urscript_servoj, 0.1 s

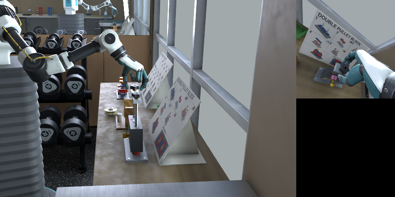R joints 26 53 87 37 -80 20, 497 -577 273, -1 -1 -100, 91 -42 -1, 46, tips 15 16 124, 24 77 125, 6 77 126, -10 40 66, -21 39 59. Torso joints 447. Base. Camera 14 -1905 661, 36 88 -30, 93 -37 2
servoj([0.4488, 0.9188, 1.5248, 0.6518, -1.3961, 0.3521])
rq_move(133)
set_thumb([0.015, 0.016, 0.124])
set_index([0.024, 0.077, 0.125])
set_middle([0.006, 0.077, 0.126])
set_ring([-0.010, 0.040, 0.066])
set_little([-0.021, 0.039, 0.059])
set_torso([0.447])
set_base([0.000, 0.000, 0.0000])

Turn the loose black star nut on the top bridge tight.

servoj([0.5056, 0.9905, 1.3994, 1.0131, -1.3397, -0.1448])
rq_move(134)
set_thumb([0.015, 0.017, 0.124])
set_base([0.000, 0.000, -0.0003])
